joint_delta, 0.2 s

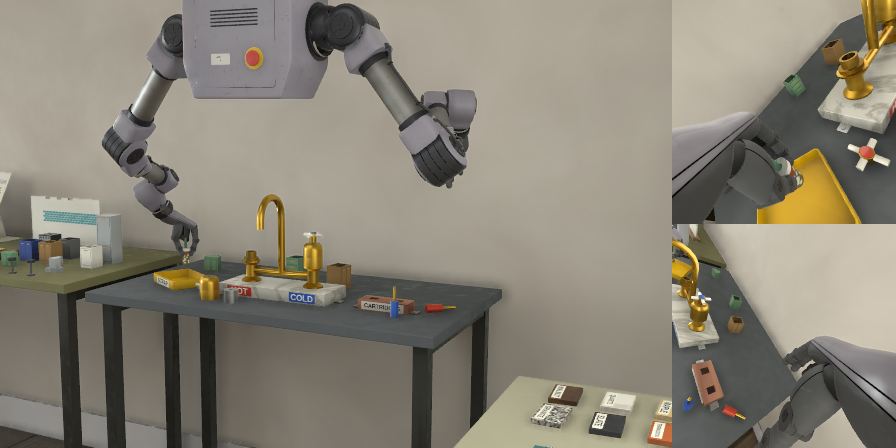R joints -8 38 133 45 -79 -4, 409 -305 358, 0 0 -100, 85 53 0, 96, tips 15 -12 123, 26 105 124, 5 106 125, -16 106 122, -40 102 103. L joints -3 40 69 77 -44 -57, 401 521 106, 3 -2 -100, -92 40 -4, 12, tips 15 -32 124, 21 -59 125, 5 -60 125, -12 -43 55, -28 -40 50. Torso joints 713. Base. Camera -1658 -1075 561, 88 46 -14, 46 -89 0

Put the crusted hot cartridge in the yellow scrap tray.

L521483460496502473488t506460478i498523489m500521488r500500500l500500500 B500500500
